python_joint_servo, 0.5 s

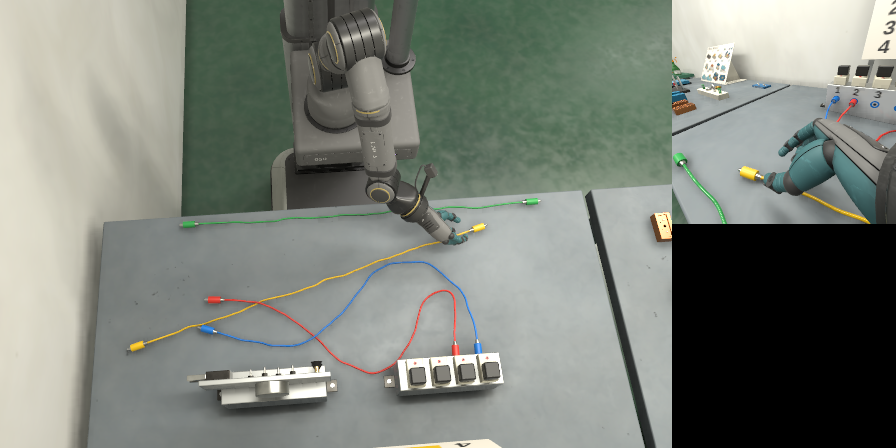R joints -10 21 7 137 -58 -41 82, 387 247 51, -20 71 -67, 96 27 0, 16, tips 13 19 105, 13 60 105, 6 36 62. Torso joints 540. Base. Camera 853 -57 1282, -37 3 -93, 7 100 0
arm.servo_j([-0.170, 0.372, 0.114, 2.384, -1.017, -0.722, 1.434])
arm.gripper.move(0.016)
arm.move_thumb(0.013, 0.019, 0.105)
arm.move_index(0.013, 0.060, 0.105)
arm.move_middle(0.006, 0.036, 0.062)
torso.move(0.540)
base.move(0.000, 0.000, 0.000)

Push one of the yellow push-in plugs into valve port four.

arm.servo_j([-0.177, 0.424, 0.117, 2.368, -1.001, -0.744, 1.388])
arm.move_middle(0.006, 0.036, 0.063)
